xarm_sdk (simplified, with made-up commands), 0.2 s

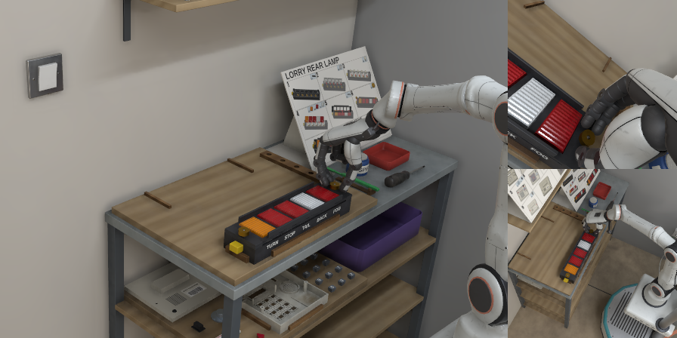R 610 -118 91, 0 0 -100, 99 15 0, 28, tips 22 41 177, 33 91 178, 9 91 178, -14 57 94, -31 56 84. Camera -462 1258 969, 63 -63 -45, -68 -73 7
arm.set_servo_cartesian([609.5, -117.5, 91.0, -179.9, -0.2, 98.7])
arm.set_gripper_position(177)
arm.move_thumb(21.5, 41.4, 176.6)
arm.move_index(33.3, 91.1, 177.8)
arm.move_middle(9.4, 90.9, 177.7)
arm.move_ring(-14.0, 57.0, 93.9)
arm.move_little(-30.6, 55.7, 84.2)

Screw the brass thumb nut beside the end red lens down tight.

arm.set_servo_cartesian([609.6, -117.7, 90.0, -179.9, -0.2, 98.7])
arm.set_gripper_position(132)
arm.move_thumb(21.5, 46.4, 176.6)
arm.move_index(33.3, 86.1, 177.8)
arm.move_middle(9.4, 85.9, 177.7)
arm.move_ring(-14.2, 57.3, 93.4)
arm.move_little(-30.3, 55.7, 84.3)
